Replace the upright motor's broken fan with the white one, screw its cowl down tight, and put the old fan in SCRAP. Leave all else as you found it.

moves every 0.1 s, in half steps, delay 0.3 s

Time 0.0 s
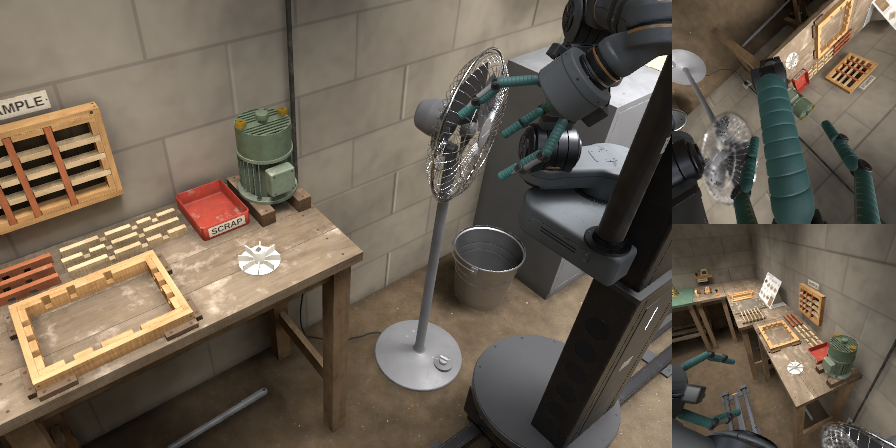C539 R565626460440577523440476424128e612585499

hold
R500496500
R500488500e500488500
R500478500e500476500
R500466500e500464500
R500456500e500460500
R500448500e501458497
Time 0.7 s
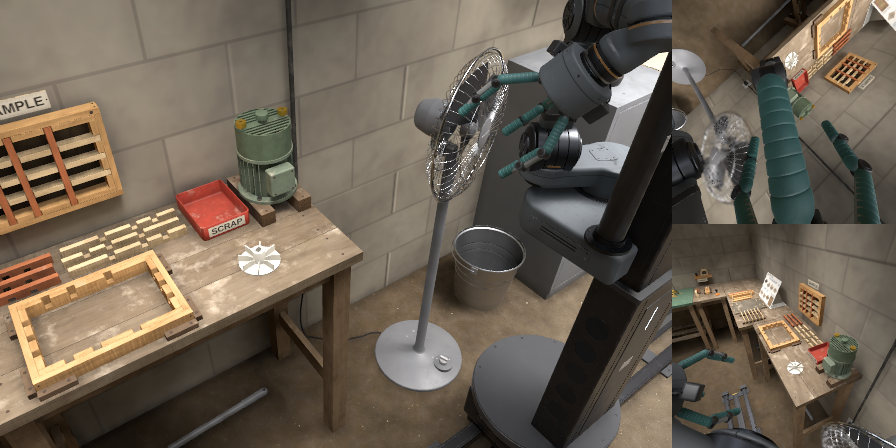C539 R565624460440577523440476424128e612583499

R500452500e501460497
R500458500e499460498
R500460500e500460500
R500460500e500460500
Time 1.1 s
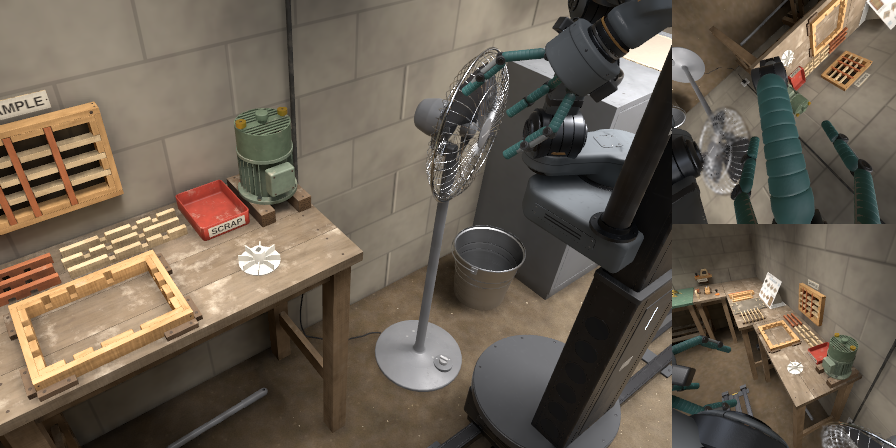C539 R565613459440577523440476424128e612574498

R502462499e500460500
R500462500e500460500
R500458500e500460500
R500460500e500460500
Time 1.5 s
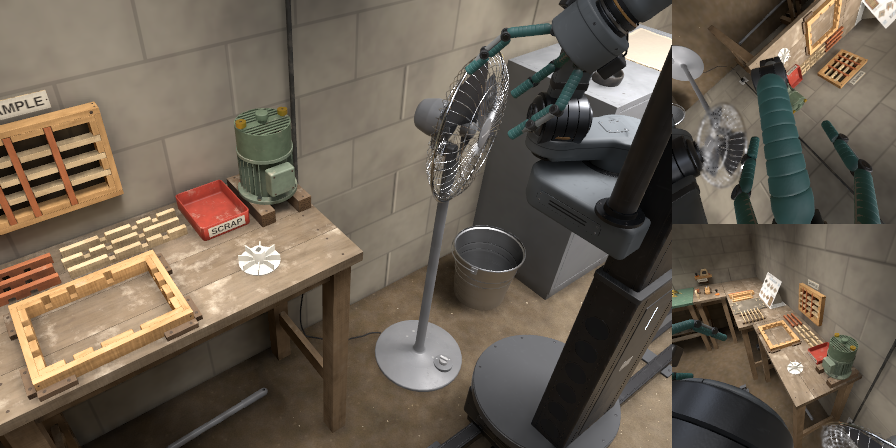C539 R565604459440577523440476424128e612565498

R500462500e501460502
R500462500e501460502
R500462500e500460500
R500462500e500460500
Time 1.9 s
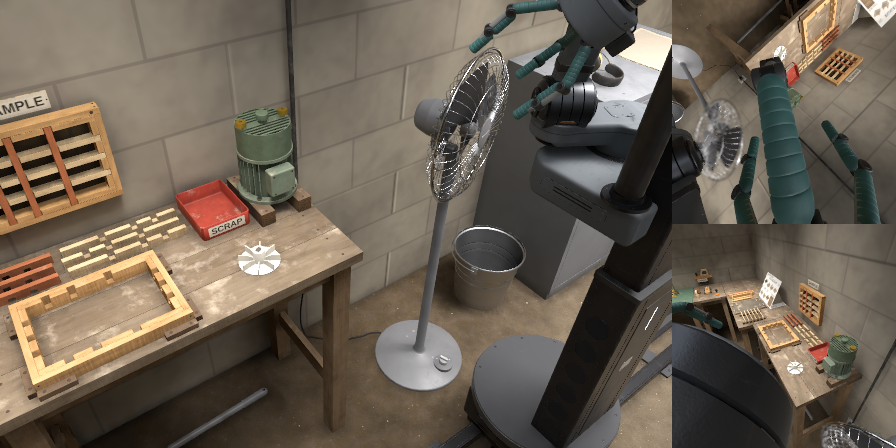C539 R565595460440577523440476424128e612556498

R500458500e500460500
R500458500e500460500
R500462500e500460500
R500468500e499460503
